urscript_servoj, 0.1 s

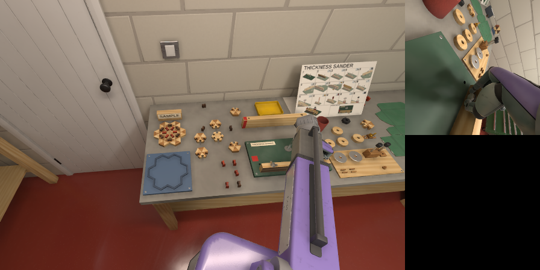R joints 4 79 135 -42 -83 63, 630 -168 46, -38 -13 -92, 37 -93 -2, 1, tips 15 33 121, 16 66 123, 7 32 73, -8 28 66, -17 31 57. Torso joints 699. Base. Camera 27 196 831, 57 20 -80, 33 -94 0
servoj([0.0746, 1.3742, 0.135, -0.7350, -1.4563, 1.0936])
rq_move(252)
set_thumb([0.015, 0.033, 0.121])
set_index([0.016, 0.066, 0.123])
set_middle([0.007, 0.032, 0.073])
set_ring([-0.008, 0.028, 0.066])
set_little([-0.017, 0.031, 0.057])
set_torso([0.699])
set_base([0.000, 0.000, 0.0000])

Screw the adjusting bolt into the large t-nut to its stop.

servoj([0.1724, 1.4230, 0.166, -0.4493, -1.5545, 0.8601])
rq_move(227)
set_thumb([0.015, 0.026, 0.121])
set_index([0.015, 0.070, 0.123])
set_middle([0.007, 0.034, 0.079])
set_ring([-0.008, 0.029, 0.070])
set_little([-0.017, 0.031, 0.063])
set_base([0.000, 0.000, -0.0002])
